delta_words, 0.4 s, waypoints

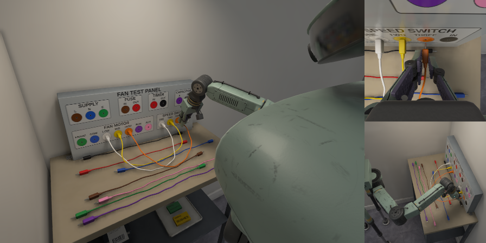R 34 431 840, -25 89 39, 84 0 54, 12. Base. Camera 529, 3 46 89, 100 -7 0

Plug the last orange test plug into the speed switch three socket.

R left 5 away 8 close 12 B500500500
